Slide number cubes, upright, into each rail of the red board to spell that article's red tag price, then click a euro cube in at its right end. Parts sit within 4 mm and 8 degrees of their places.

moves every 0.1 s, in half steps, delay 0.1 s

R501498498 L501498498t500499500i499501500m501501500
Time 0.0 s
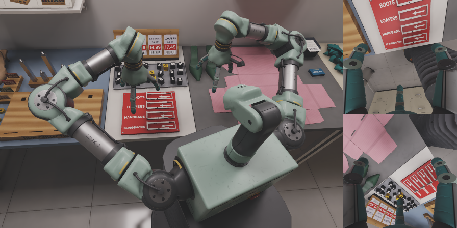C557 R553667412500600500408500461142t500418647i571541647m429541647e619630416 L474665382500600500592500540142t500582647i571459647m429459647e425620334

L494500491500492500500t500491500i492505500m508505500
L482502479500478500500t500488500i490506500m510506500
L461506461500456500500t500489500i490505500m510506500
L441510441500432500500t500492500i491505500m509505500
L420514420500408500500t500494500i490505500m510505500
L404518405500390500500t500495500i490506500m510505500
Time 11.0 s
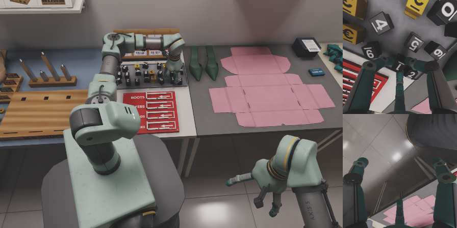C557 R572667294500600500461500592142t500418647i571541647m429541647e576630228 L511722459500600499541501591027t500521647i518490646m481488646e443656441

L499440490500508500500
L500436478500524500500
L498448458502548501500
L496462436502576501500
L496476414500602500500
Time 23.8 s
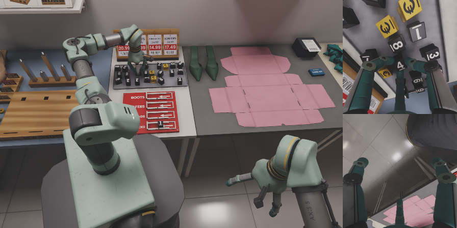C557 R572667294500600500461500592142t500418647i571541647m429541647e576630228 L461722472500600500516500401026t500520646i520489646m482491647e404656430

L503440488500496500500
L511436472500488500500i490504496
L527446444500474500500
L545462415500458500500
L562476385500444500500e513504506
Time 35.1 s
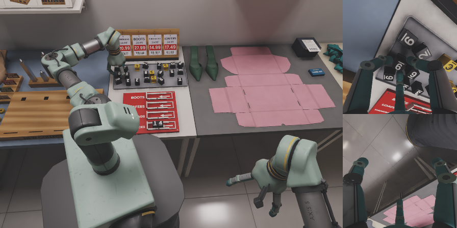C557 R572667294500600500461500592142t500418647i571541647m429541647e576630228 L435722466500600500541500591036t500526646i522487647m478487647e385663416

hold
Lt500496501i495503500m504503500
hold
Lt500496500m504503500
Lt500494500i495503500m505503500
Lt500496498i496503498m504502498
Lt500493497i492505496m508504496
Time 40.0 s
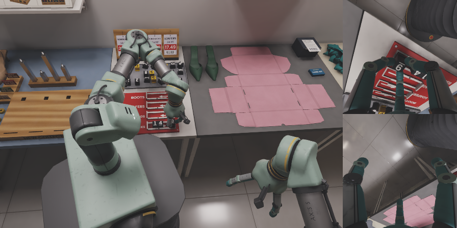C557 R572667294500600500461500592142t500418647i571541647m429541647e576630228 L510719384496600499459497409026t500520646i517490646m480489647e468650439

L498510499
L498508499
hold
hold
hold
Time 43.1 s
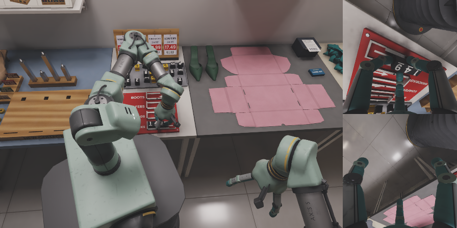C557 R572667294500600500461500592142t500418647i571541647m429541647e576630228 L496721383481598498459490410036t500526647i522487647m478487647e465651439

L504452500
L496460514501496498500
L480476535504490498500
L461490565505480496500
L439498591506470494500
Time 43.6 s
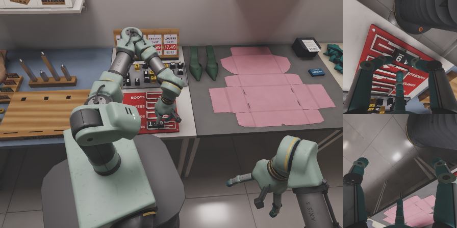C557 R572667294500600500461500592142t500418647i571541647m429541647e576630228 L496714386482598498461491408036t500526647i522487647m478487647e463648440

L413500613507462493500
L393500622508456491500
L377500621508454491500
L370500616508454491500
L372500618508452491500e294542420
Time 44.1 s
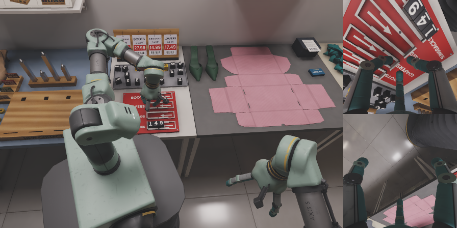C557 R572667294500600500461500592142t500418647i571541647m429541647e576630228 L478715408487599498485496401036t500526647i522487647m478487647e427650439

L377500621508452491500e322542411
L381500626505452492500e349534410
L382500629505452492500e375528413
L381500630505452492500e405518422
L382500629505452492500e426516434
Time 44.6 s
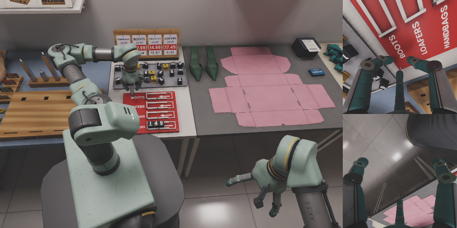C557 R572667294500600500461500592142t500418647i571541647m429541647e576630228 L456715431494600498517499401036t500526647i522487647m478487647e392658422

L393498619505456492500e447510449
L405498603504462493500e465504466
L428498579503472495500e481502481
L448498555502480497500e489504488
L471498531e494502494
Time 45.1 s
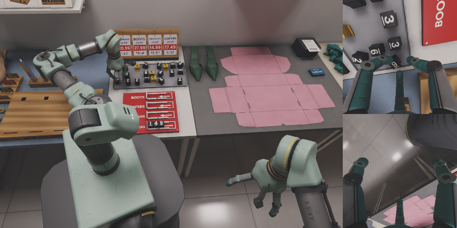C557 R572667294500600500461500592142t500418647i571541647m429541647e576630228 L437716452499600499542500409036t500526647i522487647m478487647e380660412

hold
hold
L498496499
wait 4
L500496496
hold
hold
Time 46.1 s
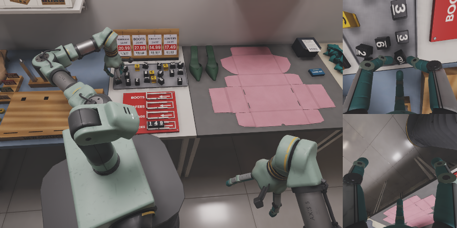C557 R572667294500600500461500592142t500418647i571541647m429541647e576630228 L434716455500600500545500411036t500526647i522487647m478487647e379660411

hold
L499514497500498500500
L498532496
L498540496
L497536498
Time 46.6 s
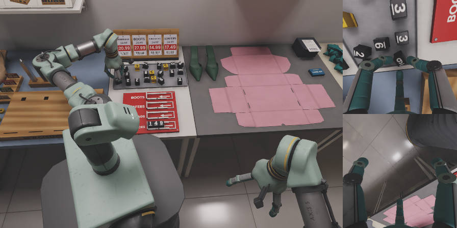C557 R572667294500600500461500592142t500418647i571541647m429541647e576630228 L435718455500600500546500411036t500526647i522487647m478487647e380661411

L498522499
hold
hold
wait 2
Lt500494500i495503500m505503500
hold
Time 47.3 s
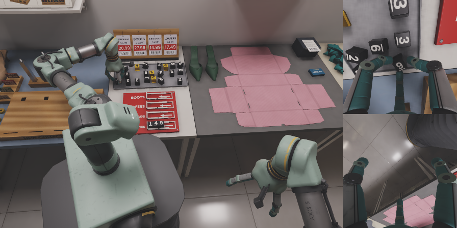C557 R572667294500600500461500592142t500418647i571541647m429541647e576630228 L434722455500600500546500411036t500526647i522487647m478487647e380662411

Lt500494500m505503500
Lt500494500i499500500m501501500
Lt500496498i495503497m505503497
Lt500494496i490506495m510506495
L499484497i489506495m511506495
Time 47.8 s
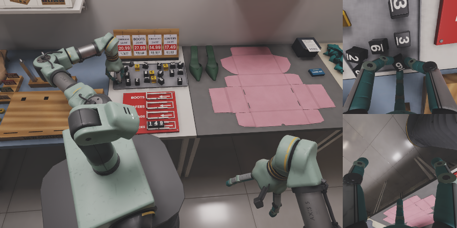C557 R572667294500600500461500592142t500418647i571541647m429541647e576630228 L434722455500600500546500411027t500519647i520488647m480489647e380662411

L499458497m510504496e501490503
L506440490500498500500i490504496e501488503
L518436479500492500500t500495499
L539448461500482500500i490503496m510503496
L563462438502472501500
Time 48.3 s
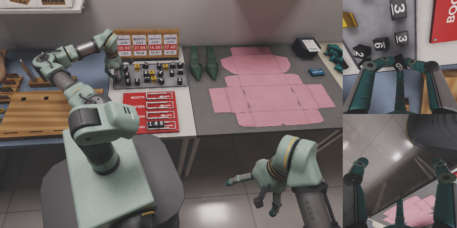C557 R572667294500600500461500592142t500418647i571541647m429541647e576630228 L435717455500600500546500411025t500519645i519490646m481490646e379661411

L583476418502462501500e534514532
L602488401502454501500
L611494390500448500500
L618498386500446500500
L618498383500444500500e598500573
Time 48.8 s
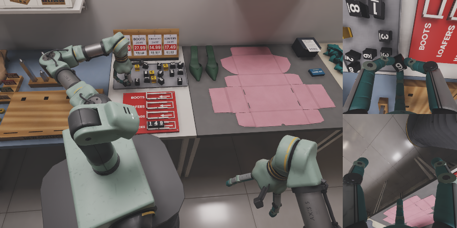C557 R572667294500600500461500592142t500418647i571541647m429541647e576630228 L451712440499600501566501425025t500518646i519490646m481490646e385662417

L619498381500444500500e616484579
L618498383500444500500e631462582
L618496383500444500500t500496498m510502496
L620498384500444500500
L621498385498444499500
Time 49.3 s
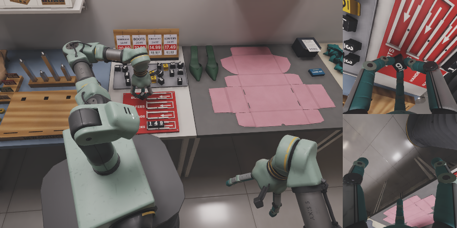C557 R572667294500600500461500592142t500418647i571541647m429541647e576630228 L474712418498600501588502453025t500518646i519490646m481490646e407658432

L622498384498444499500
L620500380497444501500e722414524
L613500383497446501500e720432501
L602500392498450499500e699458486
L586500410498458499500e657476482
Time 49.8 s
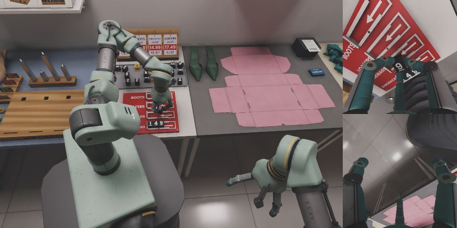C557 R572667294500600500461500592142t500418647i571541647m429541647e576630228 L497712397497600501599503488025t500518646i519490646m481489646e446640440

L562500433498468499500
L540500457498480499500t500497499i490502496m511502496
L520498477
hold
Li489502496
